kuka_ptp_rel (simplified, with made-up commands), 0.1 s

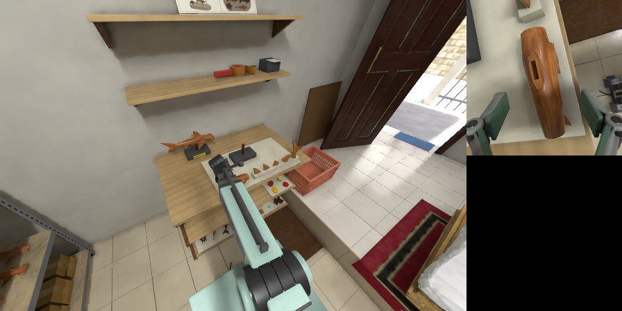R joints 8 86 19 19 -28 -75 -79, 575 -172 139, 15 -47 -87, -95 18 -26, 84. Torso joints 680. Base. Camera 28 130 877, 65 -36 -67, -48 -88 0

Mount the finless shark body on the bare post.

PTP_REL {A1 -0.62, A2 -0.46, A3 -0.7, A4 -0.7, A5 -0.77, A6 1.03, A7 -1.09}
